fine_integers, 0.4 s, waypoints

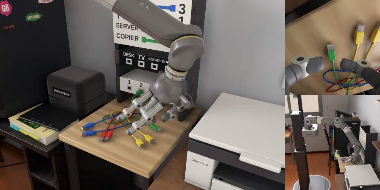R 599 -363 41, 0 28 -96, -89 43 13, 25, tips 0 -25 158, 30 123 159, 0 23 161, -30 125 157. Camera -58 -725 495, 76 49 -44, 54 -84 0
59908,-36303,4092,-15591,25252,3644,2480,0,-2527,15824,3034,12301,15858,0,2283,16060,-3034,12468,15699

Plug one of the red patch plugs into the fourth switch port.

59982,-35694,3972,-16875,24750,3603,2462,0,-2514,15829,3034,12495,15673,0,2239,16009,-3034,12489,15680
